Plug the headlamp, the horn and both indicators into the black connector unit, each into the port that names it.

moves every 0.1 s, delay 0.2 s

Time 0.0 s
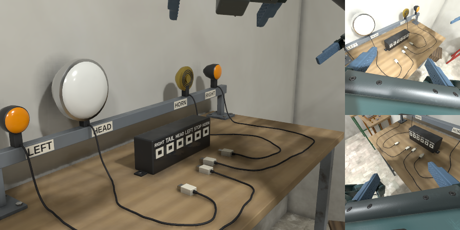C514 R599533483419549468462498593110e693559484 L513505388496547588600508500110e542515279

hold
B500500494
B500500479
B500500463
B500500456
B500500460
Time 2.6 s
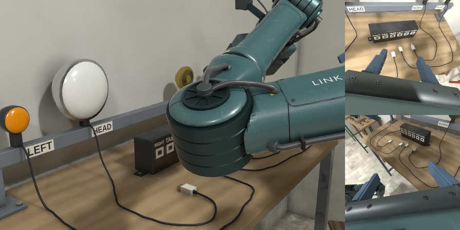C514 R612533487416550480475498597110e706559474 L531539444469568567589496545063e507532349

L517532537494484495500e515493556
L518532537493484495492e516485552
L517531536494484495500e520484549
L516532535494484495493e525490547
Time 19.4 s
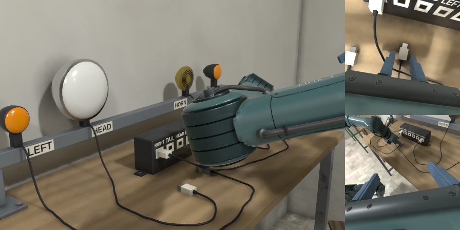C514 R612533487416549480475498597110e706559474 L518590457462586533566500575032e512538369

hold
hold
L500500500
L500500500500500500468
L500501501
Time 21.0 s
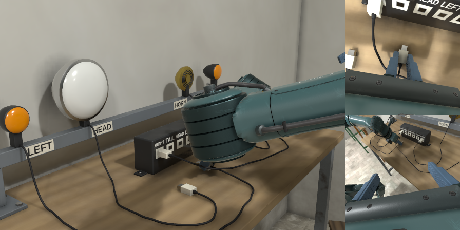C514 R612533487416549480475498597110e706559474 L517588459462586534566500575019e512537370

L504488537498497501500
L502500535499497501500
L499505526
L494509516500500500500
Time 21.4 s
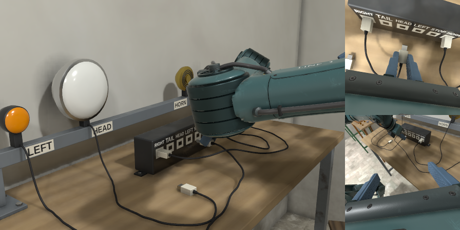C514 R612533487416549480475498597110e706559474 L519578469461586531564502577019e515532381

L492511509
L495508504
hold
L500500500
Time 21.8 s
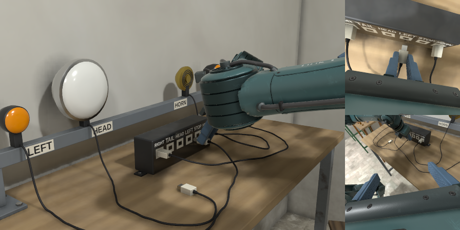C514 R612533487416549480475498597110e706559474 L517582478460586530563502577019e519533388

hold
L500500500500499500500
L498499501
L497499503
L496499503
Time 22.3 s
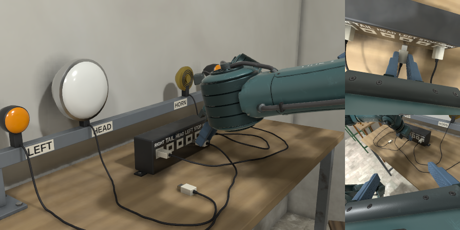C514 R612533487416549480475498597110e706559474 L516582478460586530563502578019e519533388

L496500503
L495500504
L495500504
L495500503
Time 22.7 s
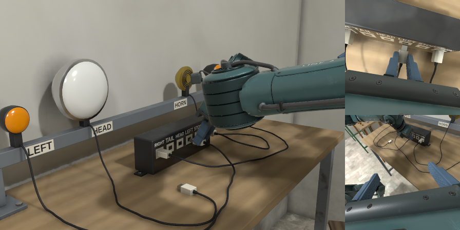C514 R612533487416549480475498597110e706559474 L515582479460586530563502578019e520532389

L496500503
L495500504
L494500504
L494501504
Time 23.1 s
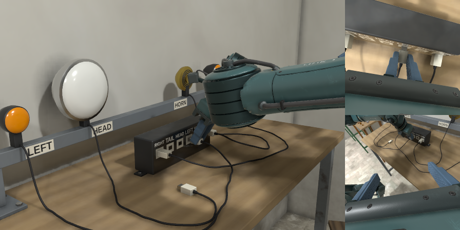C514 R613533486416549480475498597110e706559474 L513581481460586530563502578019e521532391

L493501505
L491501506501499501500
L490501507
L493501505501500501500
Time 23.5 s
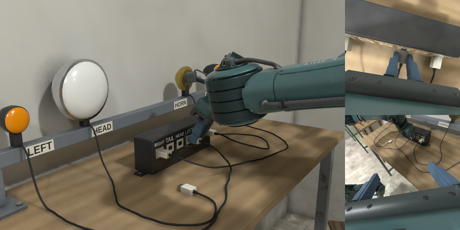C514 R613532486415549480475498597110e707559473 L512581482460587530562502578019e521532392

L494501504
L496501502
L498501501
L500501499
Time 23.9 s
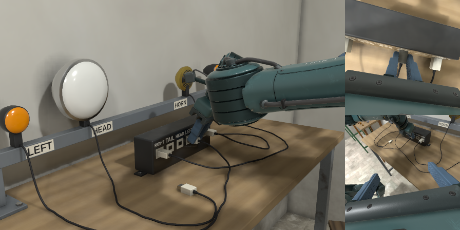C514 R613532486415549480475498597110e707559473 L512581482460587529562502578019e521532392

L501500499
hold
L501500499
hold
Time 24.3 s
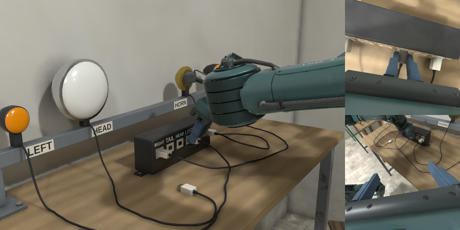C514 R612533487416549480475498597110e706559474 L512581482459586531563502578019e521532391

hold
L501500499500500500510
L500500499500499500511
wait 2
L500499501
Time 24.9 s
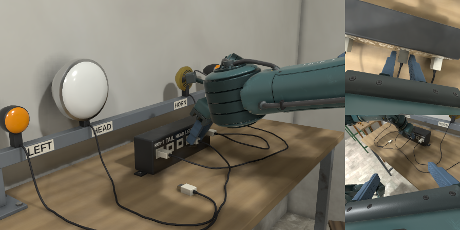C514 R612533486416549480475498597110e706559474 L511582481459586530562502579030e521532391

L501498500
L504492498
L507485493
L508483482500501500500
